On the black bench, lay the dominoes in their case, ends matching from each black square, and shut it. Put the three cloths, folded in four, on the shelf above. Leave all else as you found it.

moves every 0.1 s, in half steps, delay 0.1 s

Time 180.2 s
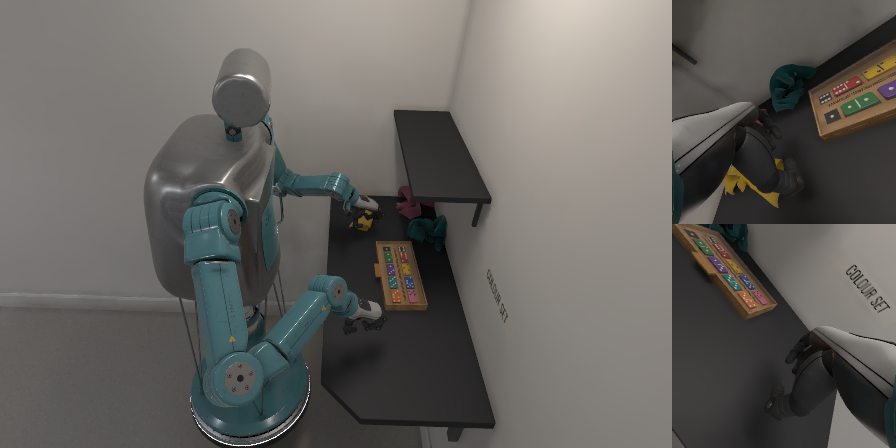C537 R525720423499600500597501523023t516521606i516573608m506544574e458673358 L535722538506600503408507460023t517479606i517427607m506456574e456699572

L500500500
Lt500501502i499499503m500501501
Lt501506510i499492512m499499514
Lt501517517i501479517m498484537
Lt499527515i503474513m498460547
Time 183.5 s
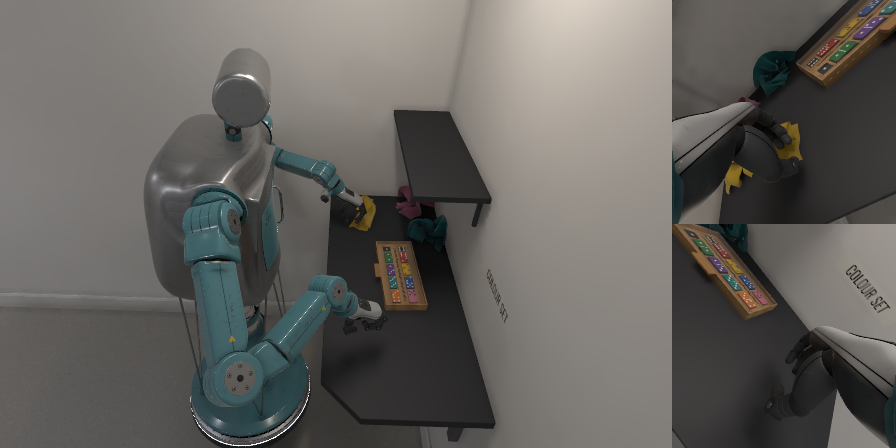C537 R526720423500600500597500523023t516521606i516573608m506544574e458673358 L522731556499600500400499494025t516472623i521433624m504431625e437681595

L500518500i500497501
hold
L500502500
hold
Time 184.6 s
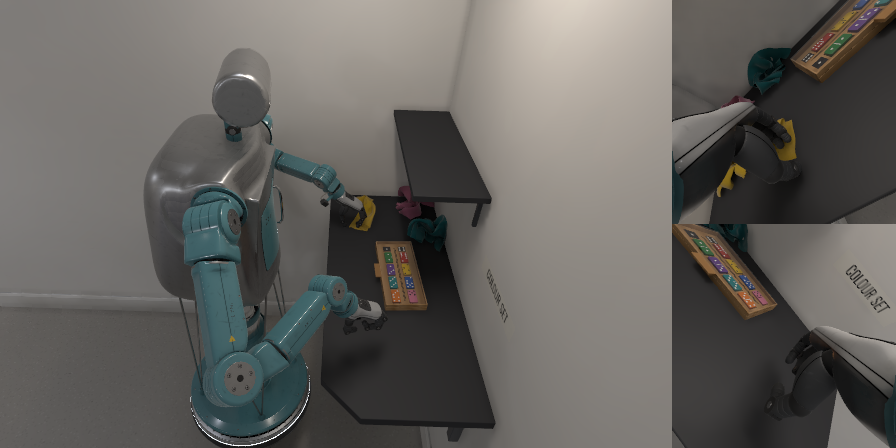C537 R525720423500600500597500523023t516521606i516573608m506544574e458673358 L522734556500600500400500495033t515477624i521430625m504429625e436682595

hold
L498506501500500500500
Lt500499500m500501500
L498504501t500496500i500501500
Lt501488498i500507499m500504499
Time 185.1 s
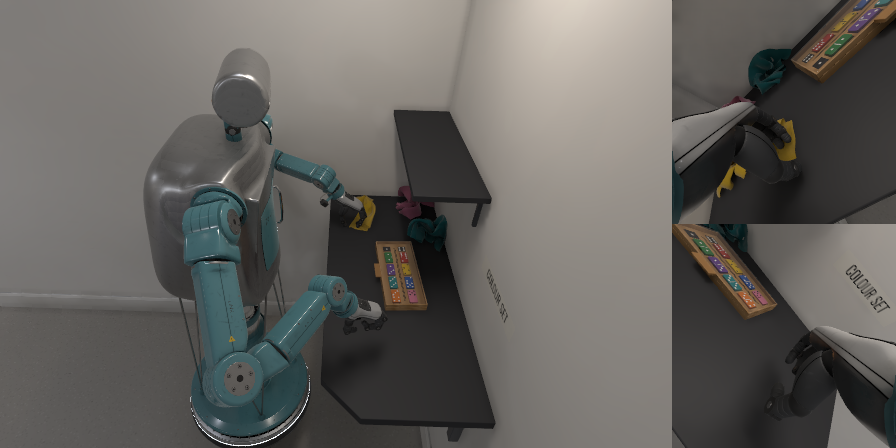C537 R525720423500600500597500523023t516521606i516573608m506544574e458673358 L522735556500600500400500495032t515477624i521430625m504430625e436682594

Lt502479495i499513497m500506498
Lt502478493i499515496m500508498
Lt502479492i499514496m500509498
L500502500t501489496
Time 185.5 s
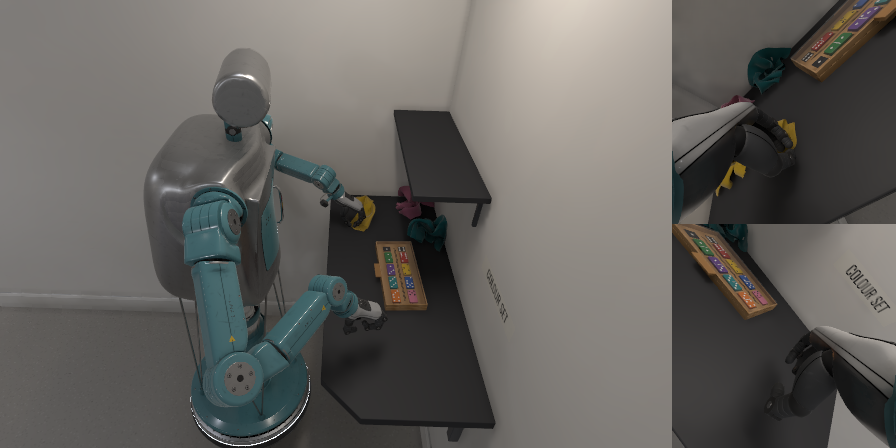C537 R525720423499600500597500523023t516521606i516573608m506544574e458673358 L522735556500600500400500495001t517456619i520443622m504437623e436682594

L500502500t500496499i500504499
L500504500t500501502i500502500m500500501
Lt499518506i501489504m500493503
L500500500t499517505i501487504
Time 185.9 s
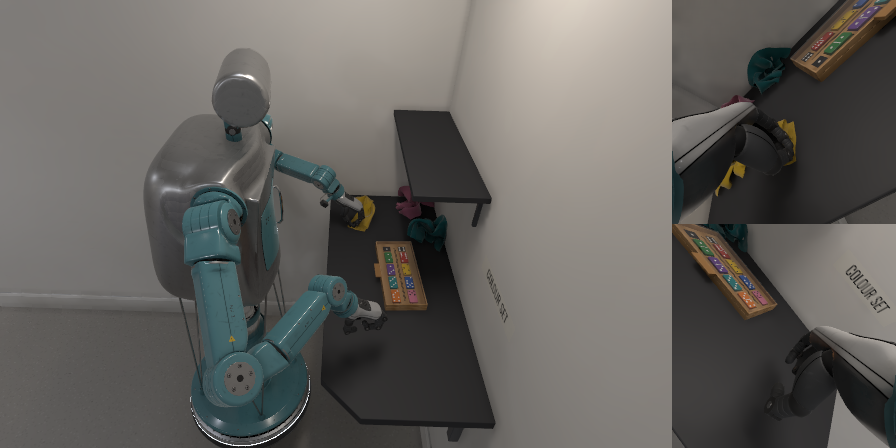C537 R525720423500600500597500523023t516521606i516573608m506544574e458673358 L522735556500600500400500495000t516455620i520445622m504442623e436683594

Li502485503m500493502
Lt500508501i502488502m500496501
Lt500503500i501491502
Lt500501500
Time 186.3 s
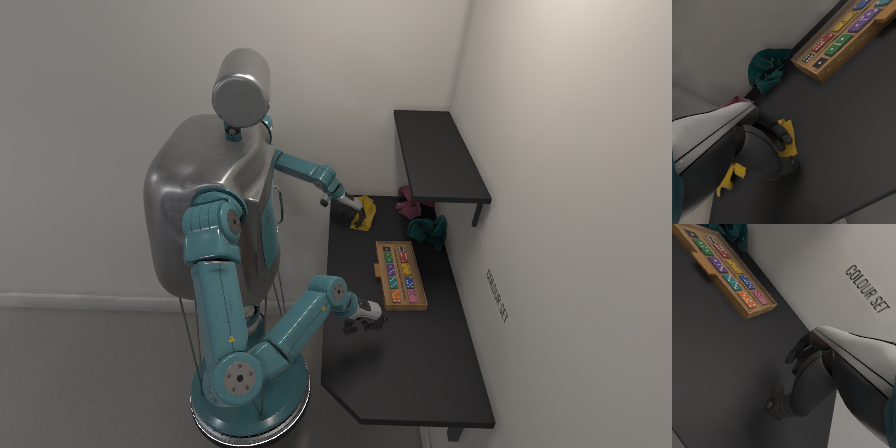C537 R525720423500600500597500523023t516521606i516573608m506544574e458673358 L522735556500600500400500495022t515471624i522433625m504434625e436682594

hold
Lt500499500i500499500m500501500
Lt500495500i499507500m500505500
Li499508499
L498506501t500496500i499508499m500505500
Lt500496500i500508499m500506500
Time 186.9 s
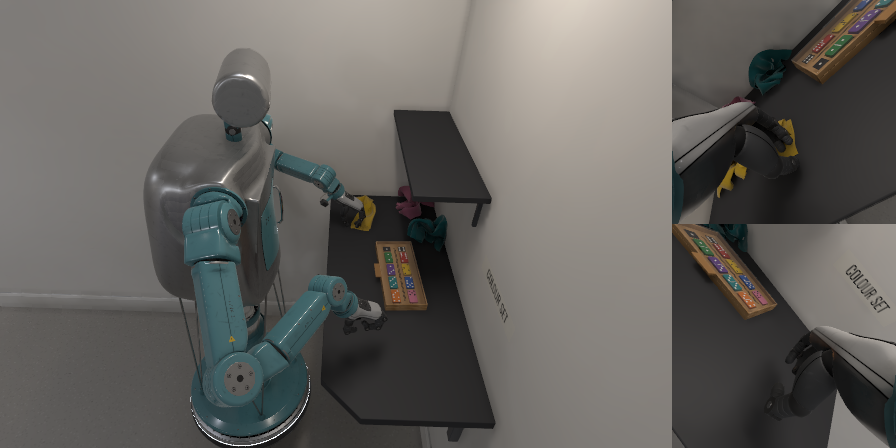C537 R525720423500600500597500523023t516521606i516573608m506544574e458673358 L522734556501600500400501495017t515468624i521436626m504437626e436682594

L498504501t500496500m500505500
Li500505500m500505500
Lt500496500i500505500m500505500
Lt500496500i500505500m500505500
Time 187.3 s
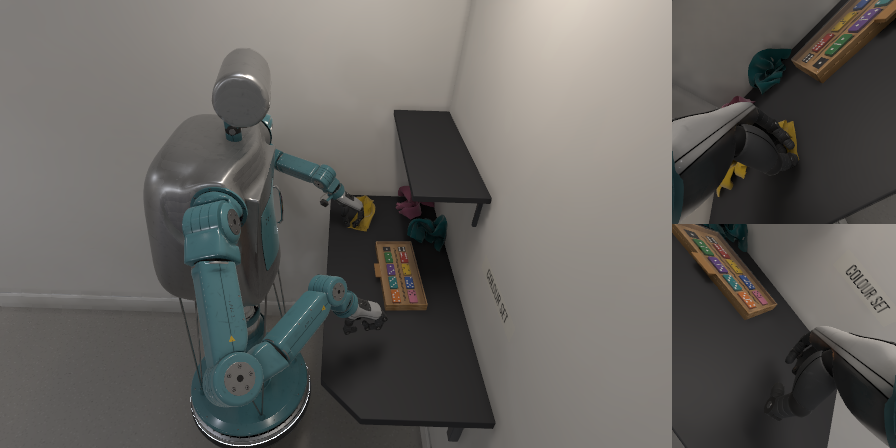C537 R525720423500600500597500523023t516521606i516573608m506544574e458673358 L522735556500600500400500495005t515464624i521444625m504444625e436682594

Lt500496500i500505500m500505500
Lt500495500i500505500m500505500
L498506501t500494500i500506499m500505500
Lt500493500m500504500
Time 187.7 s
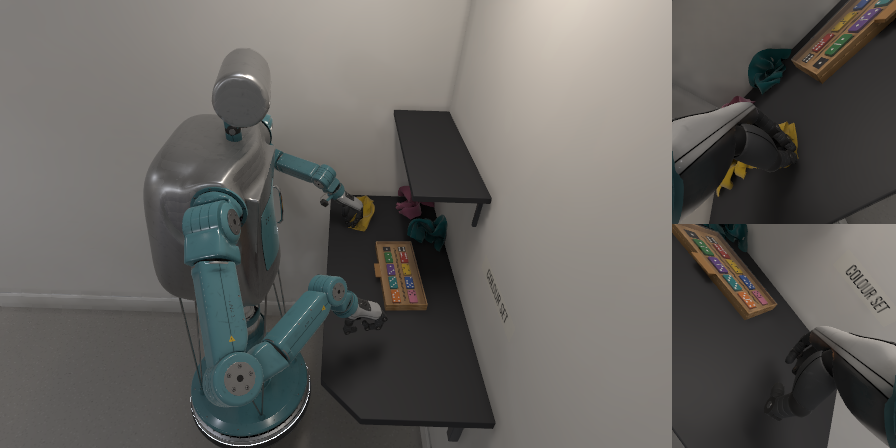C537 R525720423500600500597500523023t516521606i516573608m506544574e458673358 L522734556500600500400500495000t515461625i521448626m504449625e436682594

Lt500493499
L501506502t501494498i499504499m500502499
Lt502478491i498515494m500507496
L501504502t505464481i497525488m501512493
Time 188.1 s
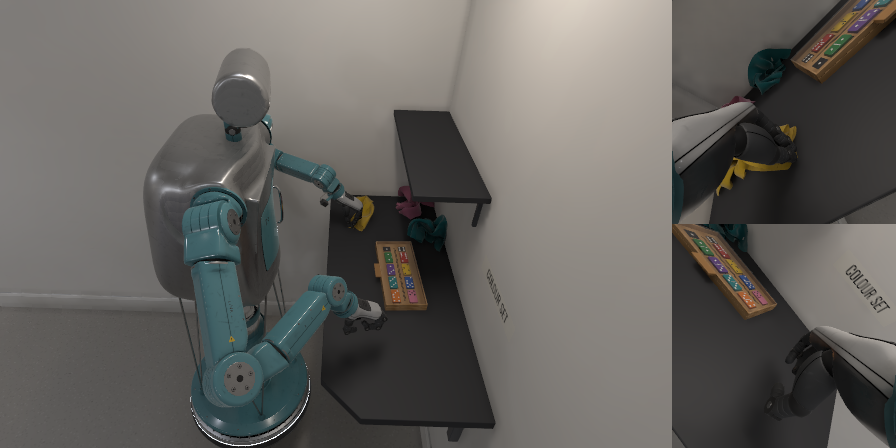C537 R525720423500600500597500523023t516521606i516573608m506544574e458673358 L522734556500600500400500495000t515459626i522450626m504452626e436682595

Lt507457474i497529483m501513491
Lm502512492
L500504500t507460475i497527484
L500504500t507461476
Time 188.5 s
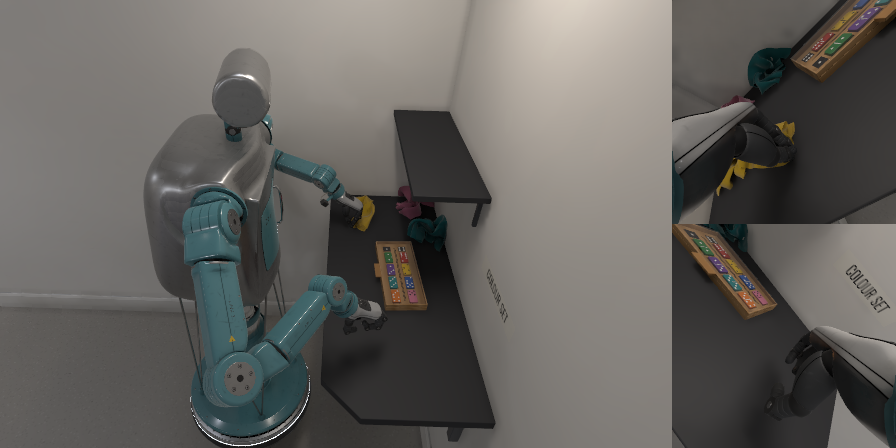C537 R525720423500600500597500523023t516521606i516573608m506544574e458673358 L522735556500600500400500495000t513455624i521453625m504455624e436682595

hold
L500504500
hold
L500506500
hold
hold
L500504500
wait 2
L499494498500496500500
L500486496499492498500
L504478489502488495500
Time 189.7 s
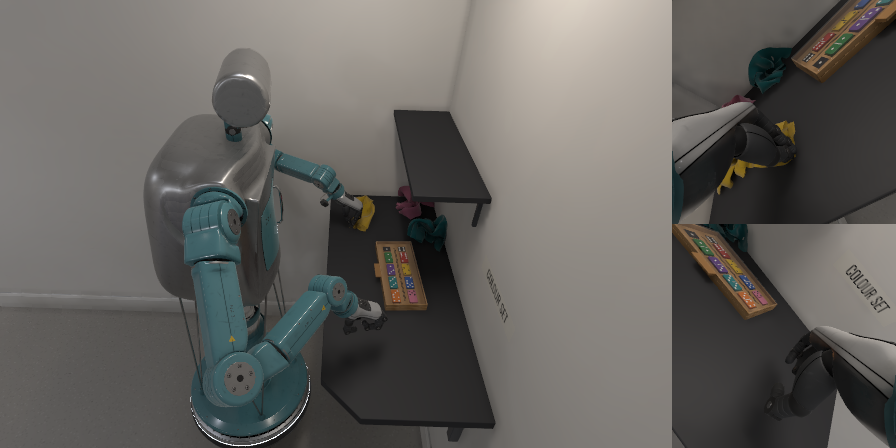C537 R526720423499600500597501523023t516521606i516573608m506544574e458673358 L522734556500600500400500493000t513454624i521453625m504455624e436683594

L505472482502486490500
L508468479501486488500
L507468477501486488500t502502501i500498501m500495501
L509470476503486488500i500497501
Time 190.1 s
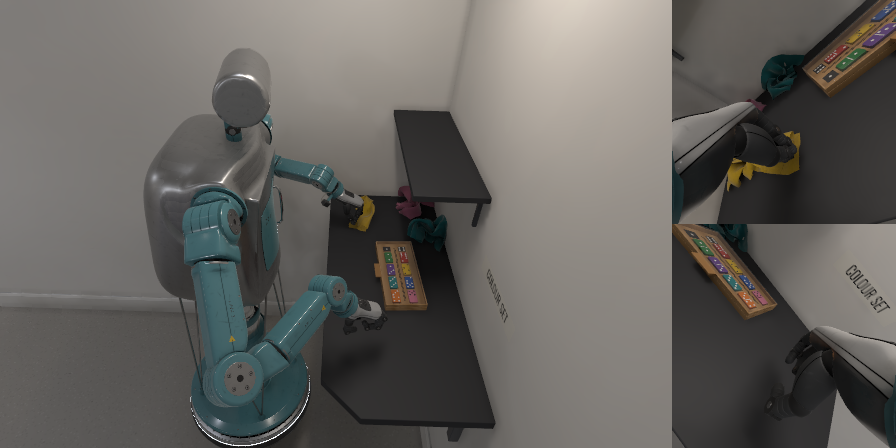C537 R525720423500600500597500523023t516521606i516573608m506544574e458673358 L524728552507600501402507483000t513454624i521452625m504455624e435687590

L509470476503486488500
L507470477503486488500t501497499i499502499m500499500
L507470477503486488500t501491496i499507497m500502499
L507476481502488490500t501492497i499506497m500501499
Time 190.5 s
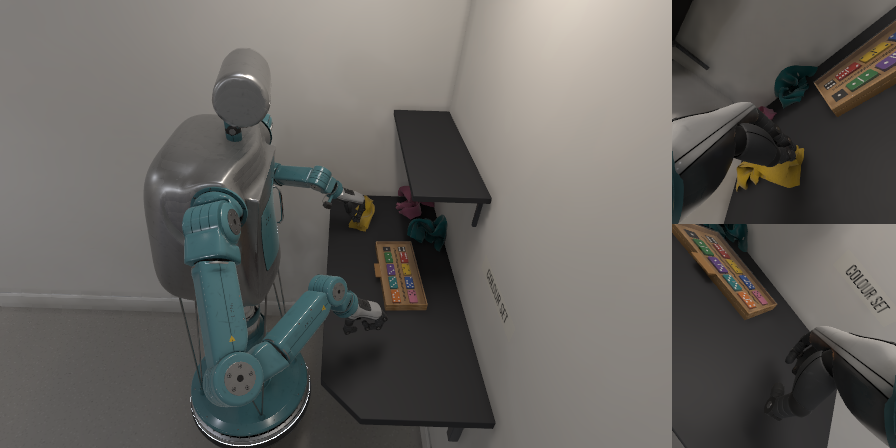C537 R526720423500600500597500523023t516521606i516573608m506544574e458673358 L526721547516599505405516473000t514457625i521449626m504451625e437693582

L505484487501492493500t501495498i500502499
L504492494t501498499i500499500m500499500
L501498497t501499499i500498500m500499501
hold
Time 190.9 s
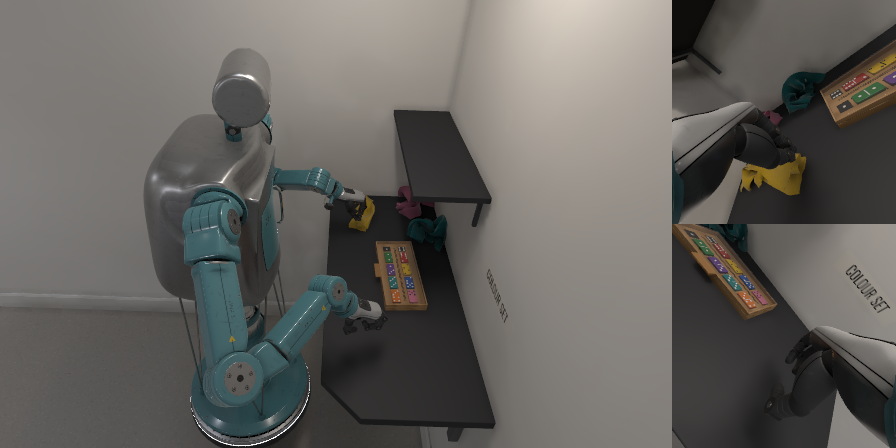C537 R526720423500600500597500523023t516521606i516573608m506544574e458673358 L527718545520598506407521469000t513459624i521451625m504451624e438697577

Li501498500
Lt501496499
hold
hold
Lt501497499
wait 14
Lt500498499i501497501
hold
hold
Lt501497499i500499500
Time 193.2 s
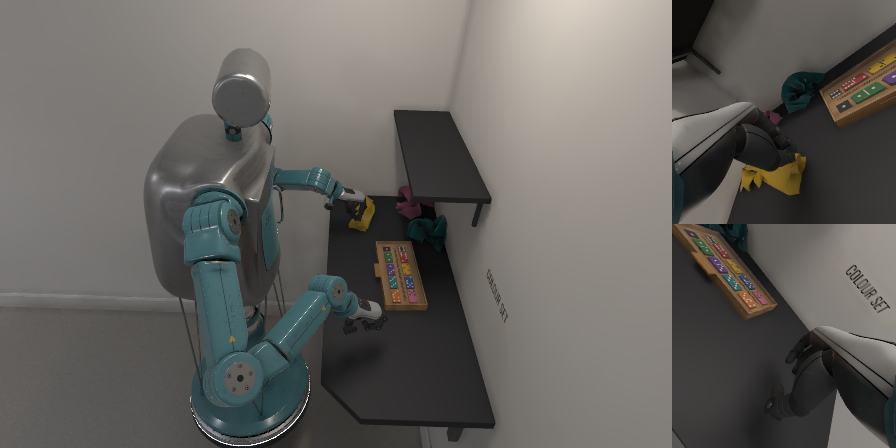C537 R526720423500600500597500523023t516521606i516573608m506544574e458673358 L527718545520598506407521469000t513459624i522450625m504450625e438697577

Lt501496499
Lm500501500
Lm500501499
Lt501497499
Li500498500
hold
hold
hold
hold
hold
Li501498500
hold
hold
Lt500497499
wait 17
L501500502
L502500504 B499498500
L503500507 B499497500
L503500507 B498496500
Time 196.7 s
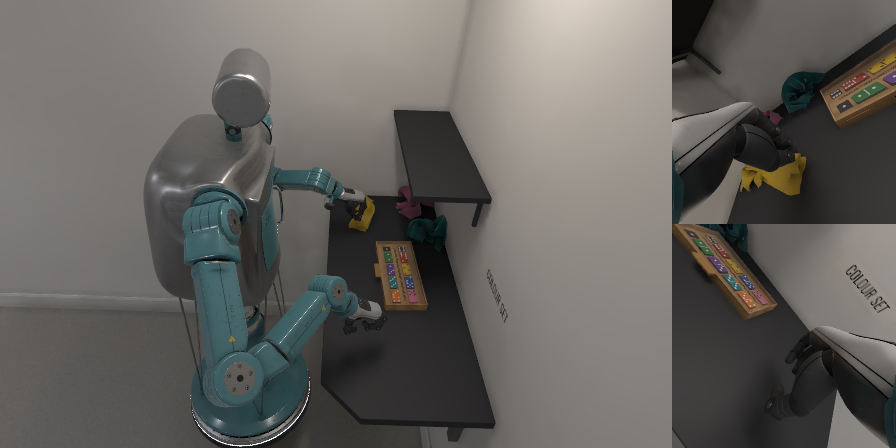C537 R525720423499600500597501523023t516521606i516573608m506544574e458673358 L527718545520598506407521469000t513459624i522452625m504450625e438696577

L505500511 B498494500
L505500515 B498493500
L505500515 B497492500
L508500518t501496499 B496491500
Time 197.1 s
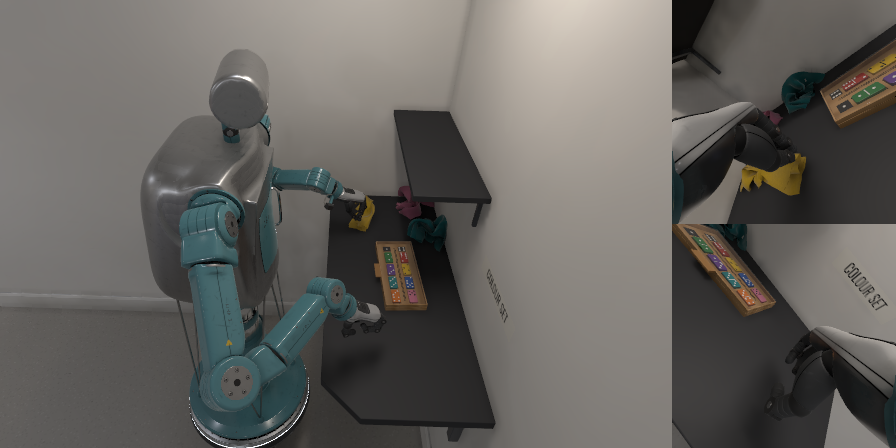C537 R524720420500600500597500523023t516521606i516573608m506544574e457673355 L527718545520598506407521469000t513459624i522452625m504450625e437696576

L507498521 B496490500
L509500520e502488519 B496490500
L511500524t501497499 B496489500
L511500526 B496488500
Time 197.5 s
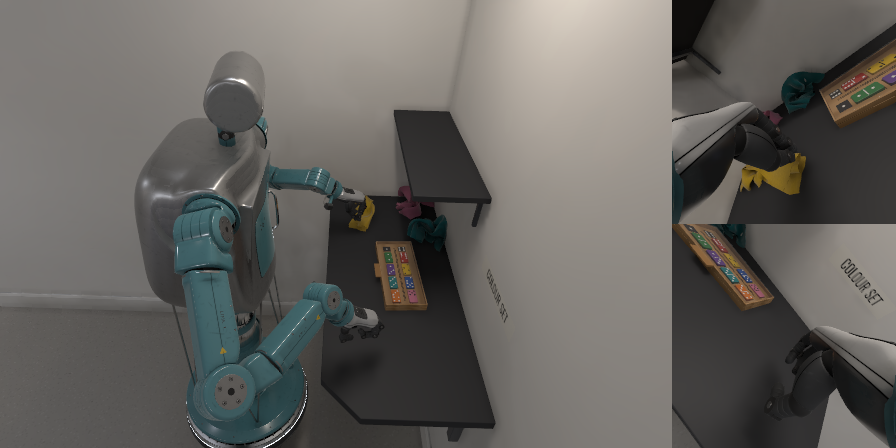C537 R523720416500600500597500523023t516521606i516573608m506544574e455673351 L526718545520598506407520469000t513459624i522452625m504450625e435694575

L510500526 B495487500
L510500528 B495486500
L511500530 B495486501
L511500530 B494485501
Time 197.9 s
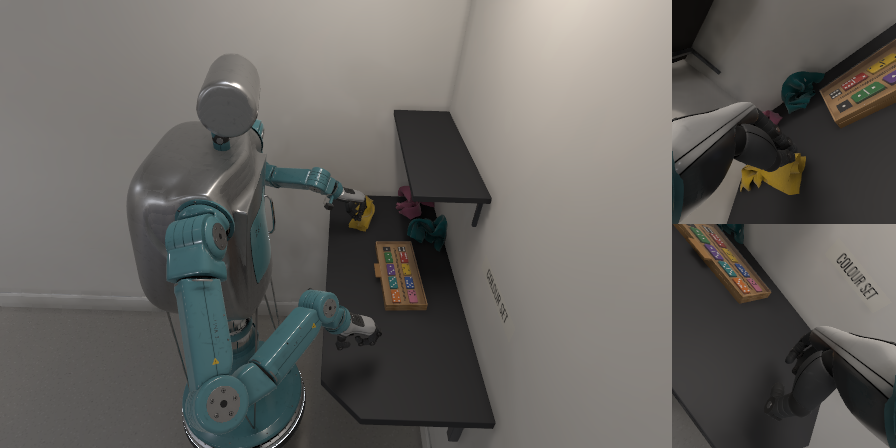C537 R520720410500600500597500523023t516521606i516573608m506544574e453673345 L527718545520598506407520469000t513459624i522452625m504450625e433691573

L513500529 B494485500
L511500530 B494485500
L513498534 B494485500
L513500534 B494485500
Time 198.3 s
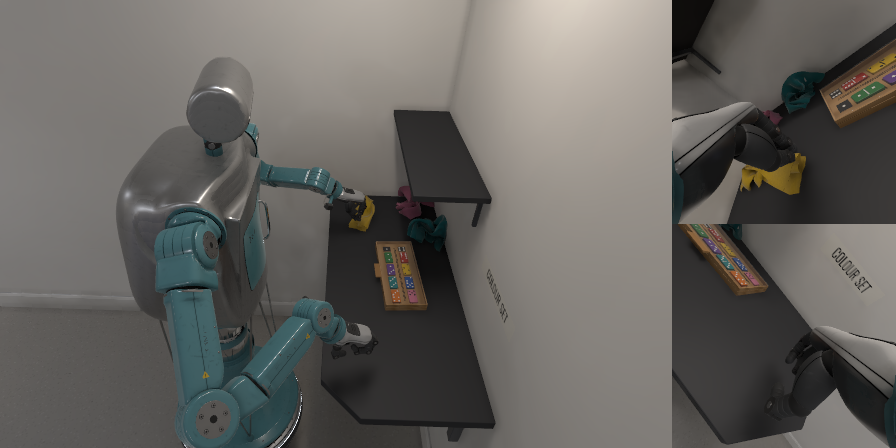C537 R518720404500600500597500523023t516521606i516573608m506544574e451673339 L526718545520598506407521469000t513459624i522452625m504450625e431688570

L512500532 B495485500
L513500529 B495484500
L513500529e503484516 B494485500
L511500530e503484516 B494485500
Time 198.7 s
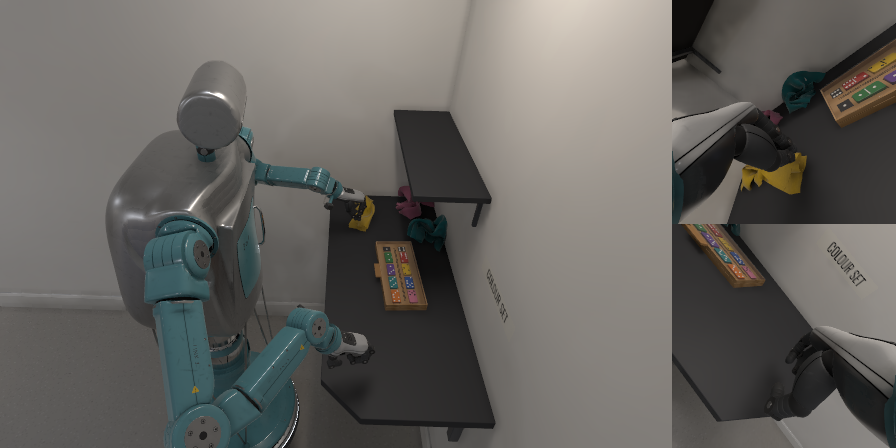C537 R515720397500600500597500523023t516521606i516573608m506544574e448673332 L527718545519598506407520469000t513459624i522452625m504450625e428686566

L509500531e501488513 B495486500
L512500527e502490510 B495487500
L511500526e504490509 B495487500
L510500526e504490509 B495487500
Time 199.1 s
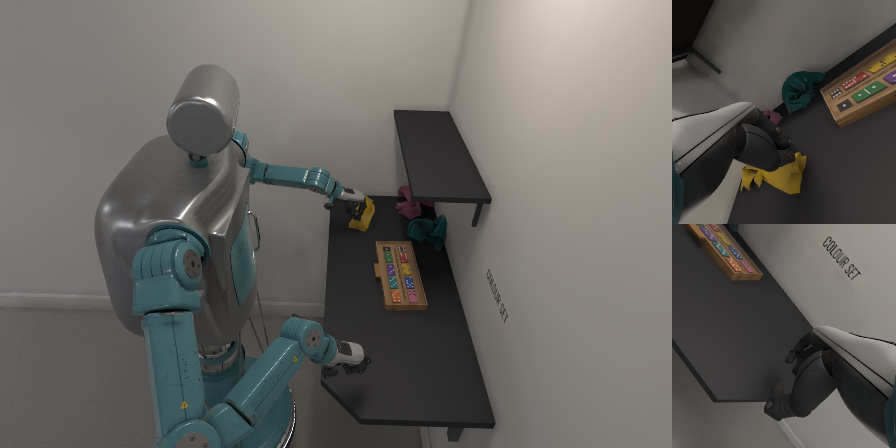C537 R513720391499600500597500523023t516521606i516573608m506544574e445673326 L527718545519598506407520469000t513459624i522452625m504450625e426683563

L509500525i500497500e504490509 B496488501
L510500522e503492507 B496490501
L509500520e502492505 B496491500
L506500519t500497498i501497500e502492505 B497492500
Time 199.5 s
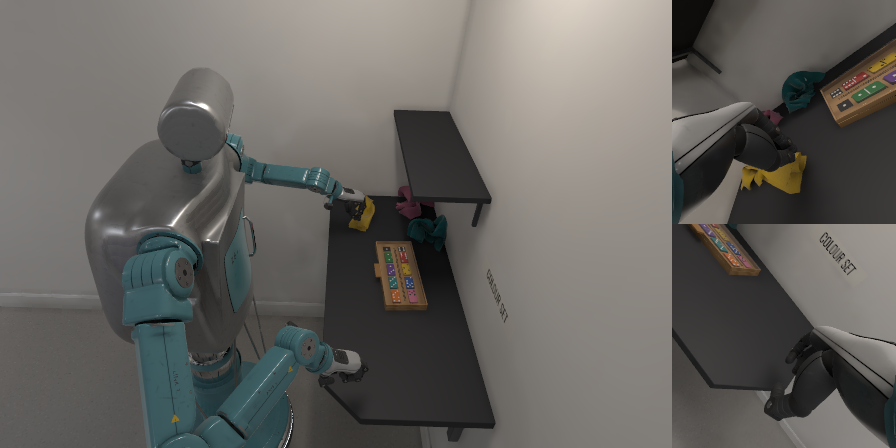C537 R511720386499600500597500524023t516521606i516573608m506544574e444673321 L526718545519598506407520468000t513459624i522452625m504450625e425681559

L505498515e502494505 B497492500
L506500513t500497499i501497500e502496505 B497493500
L505500511e502496504 B498495500
L504500509e501498502 B499496500
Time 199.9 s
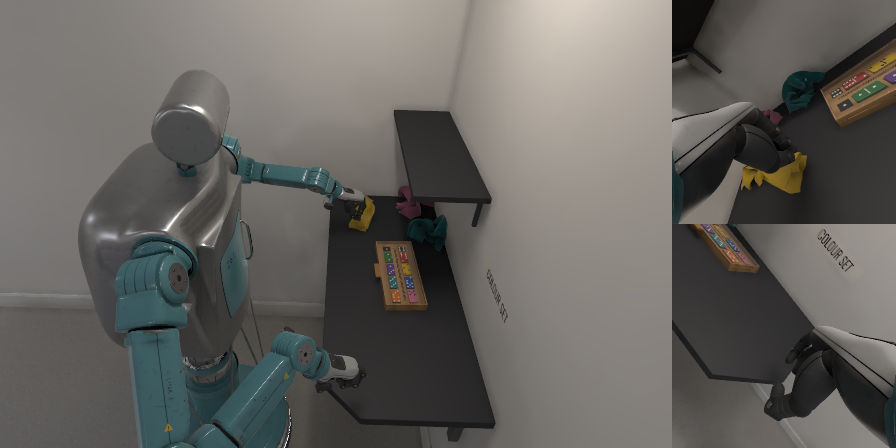C537 R509720382499600500597501524023t516521606i516573608m506544574e442673317 L526718545519598506407520468000t513459623i522452625m504450625e424679557

Le501498502 B499497500
L501500502
L499500503
hold
